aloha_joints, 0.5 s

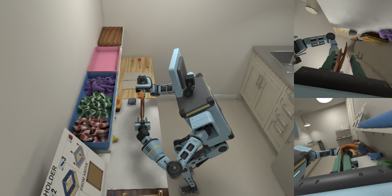R joints 88 27 -27 114 107 -55 -22, 471 -20 369, 1 100 1, 100 -1 -1, 5. L joints 92 48 -60 113 127 -41 127, 478 41 191, -1 -98 -21, 100 -1 -1, 48. Torso joints 316. Base. Camera 518 1239 1348, -5 -78 -62, -100 5 2
[1.598, 0.841, -1.046, 1.970, 2.222, -0.719, 2.208, 0.43, 1.542, 0.477, -0.478, 1.991, 1.876, -0.965, -0.383, 0.04, 0.316, 0.000, 0.000, 0.000]

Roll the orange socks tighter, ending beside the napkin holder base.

[1.627, 0.764, -1.112, 1.967, 2.126, -0.641, 2.283, 0.39, 1.542, 0.477, -0.479, 1.991, 1.876, -0.965, -0.383, 0.05, 0.316, 0.000, 0.000, 0.000]
